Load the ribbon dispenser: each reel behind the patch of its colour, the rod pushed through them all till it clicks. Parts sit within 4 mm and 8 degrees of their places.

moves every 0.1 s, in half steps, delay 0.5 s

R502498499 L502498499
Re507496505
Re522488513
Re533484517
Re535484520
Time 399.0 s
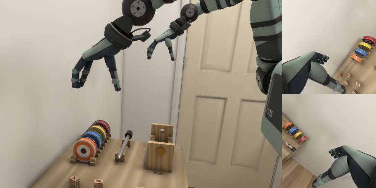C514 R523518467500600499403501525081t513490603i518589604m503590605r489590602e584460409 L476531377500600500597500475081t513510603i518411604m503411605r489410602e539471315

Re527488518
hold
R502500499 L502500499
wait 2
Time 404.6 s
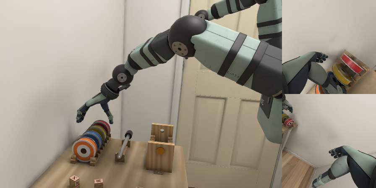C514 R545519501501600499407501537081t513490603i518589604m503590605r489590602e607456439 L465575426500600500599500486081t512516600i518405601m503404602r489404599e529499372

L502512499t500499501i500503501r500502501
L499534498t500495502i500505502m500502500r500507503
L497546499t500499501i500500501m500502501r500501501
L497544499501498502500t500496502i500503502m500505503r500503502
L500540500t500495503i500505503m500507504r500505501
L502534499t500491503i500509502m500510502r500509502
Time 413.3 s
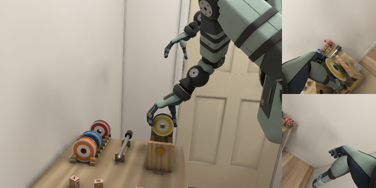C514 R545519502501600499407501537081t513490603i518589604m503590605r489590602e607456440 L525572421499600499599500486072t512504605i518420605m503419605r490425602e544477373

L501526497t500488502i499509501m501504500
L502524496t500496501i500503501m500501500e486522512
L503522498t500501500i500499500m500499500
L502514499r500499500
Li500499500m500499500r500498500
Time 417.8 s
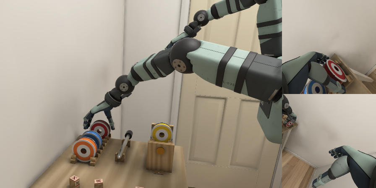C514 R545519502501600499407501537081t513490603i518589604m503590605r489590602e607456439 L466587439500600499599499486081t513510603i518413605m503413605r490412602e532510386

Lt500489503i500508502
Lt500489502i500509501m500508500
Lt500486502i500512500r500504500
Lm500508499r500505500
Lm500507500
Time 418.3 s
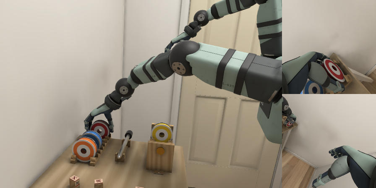C514 R545519502500600499407501537081t513490603i518589604m503590605r489590602e607456439 L466589439500600500599500486076t513507604i518419605m503418605r490422602e532512387

L503484498
L503458498
L505428497
L510406493502500499500
L528406484
L553422472
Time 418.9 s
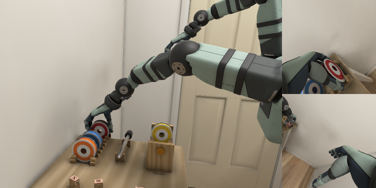C514 R545519502501600499407501537081t513490603i518589604m503590605r489590602e607456439 L466589439500600500599500486073t513506605i518421605m503420605r490427602e532512387

L575446462e504428442
L588470455
L594486454500500500500
L598492452
L598492452500500500500
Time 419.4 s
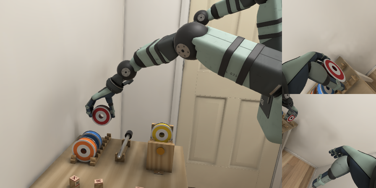C514 R545519502501600499407501537081t513490603i518589604m503590605r489590602e607456439 L469571438501600500599499486073t513506604i518421605m503420605r490427602e534499383

L596492453
L596492453
L598492452e520472472
L590508454e514482486
L577532460e506496506
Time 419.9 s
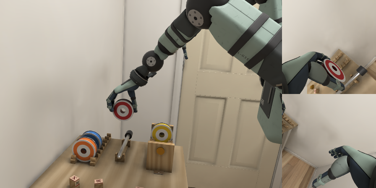C514 R545519501501600499407501537081t513490603i518589604m503590605r489590602e607456439 L491563427500600501599500486073t513506604i518421605m503420605r490427602e537482367

L554548473e497510524
L528556488500500500500e488524532
L511544495
L503522498
hold
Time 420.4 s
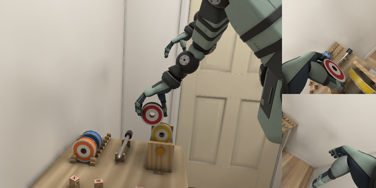C514 R545519501500600499407501537081t513490603i518589604m503590605r489590602e607456440 L516562415500600501599500487073t513506604i518421605m503420605r490427602e542473359

hold
hold
L500510500496502501500
L499522503493502500500
L499528503
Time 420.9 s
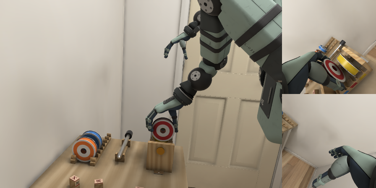C514 R545519502501600499407501537081t513490603i518589604m503590605r489590602e607456440 L523573411500600501599500487073t513506604i518421605m503420605r490427602e540477365

L500528500t500490502i499508501m500504500
L501526497t500497501i500503500m500502500
L501524497t500501500i500499500m500499500
L501514497r500499500
L502504499t500499500i500499500m500499500r500498500
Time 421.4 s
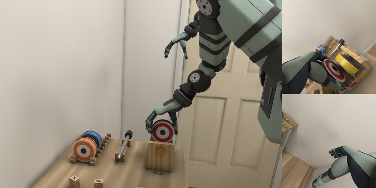C514 R545519501500600499407501537081t513490603i518589604m503590605r489590602e607456439 L523575412500600498599500486073t513506604i518421605m503420605r490427602e540478367

Lt500499500m500499500
Lt500501499i500497500m500497500r500496500
Lt500506498i500494500m500491500r500491500
Lt500509496i500488497m500489498r500488500
Lt500507497i500492497r500484498
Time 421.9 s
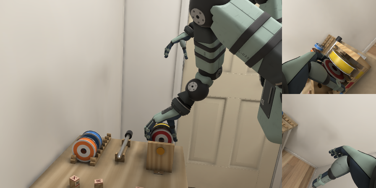C514 R545519501501600499407501537081t513490603i518589604m503590605r489590602e607456439 L523581412500600498599499486077t513509604i518419605m503419605r490427602e538482371

Lt500502499r500489498
Lr500493498
Lt500498501
Lr500499500
hold
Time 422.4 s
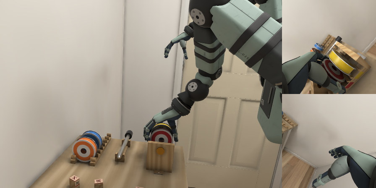C514 R545519502501600499407501537081t513490603i518589604m503590605r489590602e607456439 L523582412500600498599499486081t513513602i518411604m503411605r490418602e538482371

L502486499
L502460499
L496434498t500502499i500494497m500498499r500498499
L483416497t500503499i500494497
L458424499i500494497e504474445
L427454503t500501499i500495497r500499499e484502455
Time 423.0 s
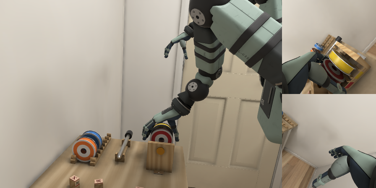C514 R545519502501600499407501537081t513490603i518589604m503590605r489590602e607456439 L523582412500600498599499486081t513514602i518410604m503407603r490406600e538482371

L404482504e472520468
L396498502503500501500
L396502502
L397504501
L398504503
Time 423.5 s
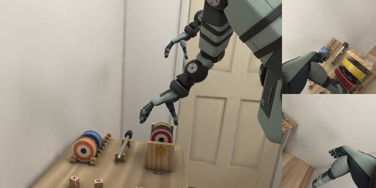C514 R545518501500600499407501537081t513490603i518589604m503590605r489590602e607456439 L519566412500600498599500486081t513516601i517408603m503405602r490405599e542474361

L397504504
L400508505503500501500
L401518503
L422530502
L454542500501498502500
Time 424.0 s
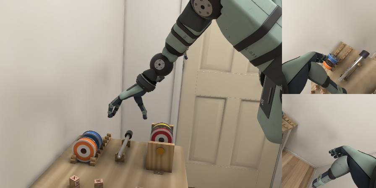C514 R545519501501600499407501537081t513490603i518589604m503590605r489590602e607456439 L491564413500600499599500486081t513516600i517407603m503405602r490404599e535480355

L483540499
L497522499
hold
hold
L502498499
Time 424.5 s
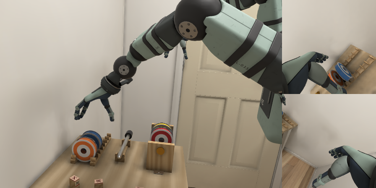C514 R545519501501600499407501537081t513490603i518589604m503590605r489590602e607456439 L465569414500600500599500485081t513516600i517407603m503405602r490404599e529491360

L502508499t500499500i500500499m500501500r500501501
L502530499t500499501m500501501
L502546499t500498502i500507503m500503502r500502502
L499548498t500495503i500508502m500506503r500505503
L502544499t500492503i500510501m500509502r500508502
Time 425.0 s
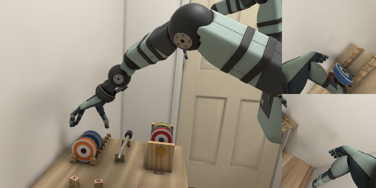C514 R545519501500600499407501537081t513490603i518589604m503590605r489590602e607456439 L463574414500600500599500486081t513516600i517407602m503405602r490404599e527495362

L502538499t500489503i500510500m500511501r500511501
L502528499t500488502m500511500r500511500
Lt500492500i500495499m500506500r500511500
L504504499t500506498m500505500r500506500
Lt500495501i500505501m500501500r500506500e496510498
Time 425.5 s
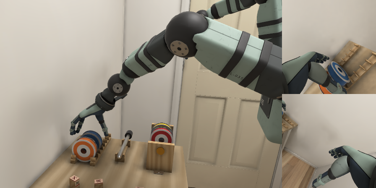C514 R545519501501600499407501537081t513490603i518589604m503590605r489590602e607456439 L463582414500600500599500486081t513514602i517414605m503408604r490406601e525499363

L502500499t500489502i500511501m500504500
Lt500482503i500513501m500505501
Lt500482502m500506500
Li500511501
hold
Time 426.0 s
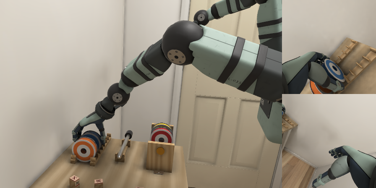C514 R545519501500600499407501537081t513490603i518589604m503590605r489590602e607456439 L463588414500600500599500486076t513506604i517416605m503418605r490422602e524503364

L502486499
L502456499
L506424498
L517400496
L539402491
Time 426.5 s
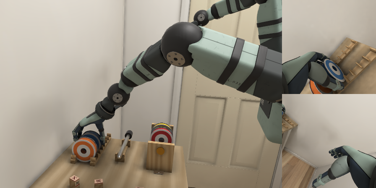C514 R545519501500600499407501537081t513490603i518589604m503590605r489590602e607456439 L463588414500600500599500486072t512504604i517420605m503419605r490425602e524503363

L571424484
L596454479
L607474477
L613486475t501484502e523464466
L613490475e522470471
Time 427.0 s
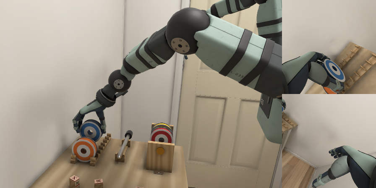C514 R545519501501600499407501537081t513490603i518589604m503590605r489590602e607456439 L464575414500600500599500486072t512504604i518420605m503419605r490426602e527495361

L613490475
L614490477
L610500477
L599522479
L575544483
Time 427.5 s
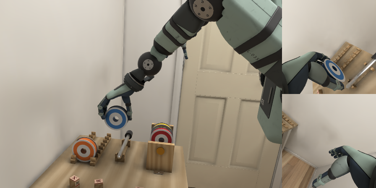C514 R545519501501600499407501537081t513490603i518589604m503590605r489590602e607456439 L488563409499600500599501486072t513504604i518420605m503419605r490426602e534480351

L542556491
L517550496e477528534
L504528499e482520517
hold
hold
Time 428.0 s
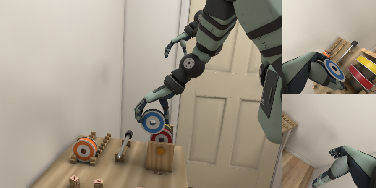C514 R545518501500600499407501537081t513490603i518589604m503590605r489590602e607456439 L516563403499600500599501486072t513504605i518420605m503419605r490426602e541472350

hold
L502510499497502499500
L500522500496502501500
L500528500
L500526500t501489501i499509500m500504500
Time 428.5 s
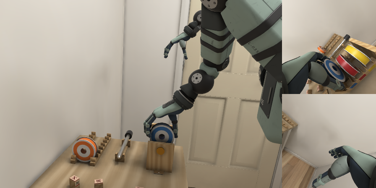C514 R544519502501600499407501537081t513490603i518589604m503590605r489590602e607456440 L522573402500600500599500487072t513504605i518420605m503419605r490426602e539476357

L502524499t500496500i500503500m500501500
L502522499t500501500i500499500m500499500
L502514499r500499500
Li500499500m500499500r500498500
Lt500500501i500499500m500499500
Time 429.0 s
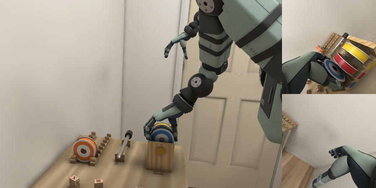C514 R545519501501600499407501537081t513490603i518589604m503590605r489590602e607456440 L522577402500600498599500486072t513504605i518420605m503419605r490426602e538478360

Lt500502500i500497500m500497500r500496500
Lt500506498i500492499m500491500r500491500
Lt500509495i500490497m500490498r500488500
Li500493498r500488498
Lt500504498r500490498
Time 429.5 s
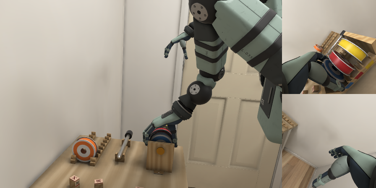C514 R545519501501600499407501537081t513490603i518589604m503590605r489590602e607456439 L522581402500600498599500486076t513507604i517418605m503418605r490425602e536481363

Lt500499501
R501500497
R493506497502498499500
R483518497501496497500e489504512
R472530494502496496500e485504517
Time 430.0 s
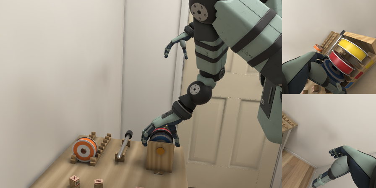C514 R545519501501600499407501537081t513490603i518589604m503590605r489590602e607456440 L522581402500600498599500486081t513515601i517409603m503408604r490412602e536481363

R460540491501494494500e480506521 L502498499
R451550485503492493500e473510525
R445558479504490495500e470514527
R439566471504488495500e465516531
R434572462504486495500e463520534
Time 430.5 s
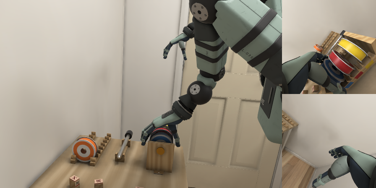C514 R543520501502600500407502536081t513490603i518589604m503590605r489590602e606457440 L522581402500600498599500486081t513514602i518407603m503407603r490406600e536481363

R431576455502486496500e461524538
R432578445503486498500e461528538
R435576435503486501500e461530538
R438570426501488502500e461532538
R442560421501488502500e461536538
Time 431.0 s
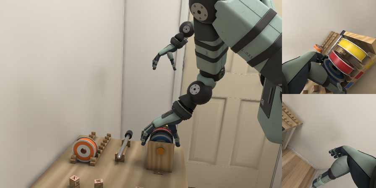C514 R530535497507600502404506528081t513490603i518589604m503590605r489590602e599459447 L522581402500600498599500486081t513514602i518407603m503407603r490406600e536481363

R448552419501490504500e463538539
R454542420499492506500e465540538
R461530423497494507500e468540536
R469518429497496507500e471540536
R475508437497500507500e476540533
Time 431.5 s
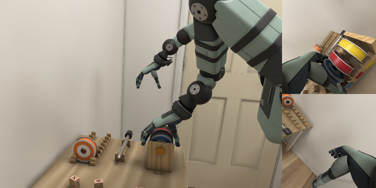C514 R512555482509599505402508516081t513490603i518589604m503590605r489590602e589466456 L522581402500600498599500486081t513514602i518407603m503407603r490406600e536481363

R480502446496502505500e478540532
R486496457496502505500e480538528
R489490466498502504500e483532526
R495488474497504502500e486530522
R498488482e489528519
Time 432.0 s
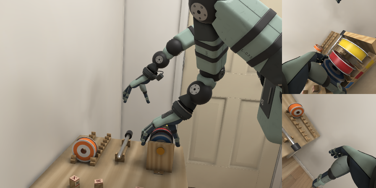C514 R500565461504600505400504509081t513490603i518589604m503590605r489590602e581476466 L522581402500600498599500486081t513514602i518407603m503407603r490406600e536481363

R499488488498504501500e491524516
R502490492498504501500e492518510
R503494493e494514506
R502494496500502500500e495510503
hold
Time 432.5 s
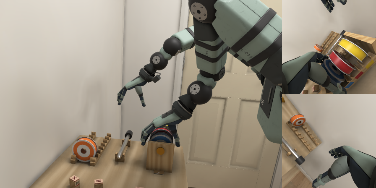C514 R495564451500600501401500511081t513490603i518589604m503590605r489590602e577484473 L522581402500600498599500486081t513514602i518407603m503407603r490406600e536480363

hold
hold
hold
hold
R503498498
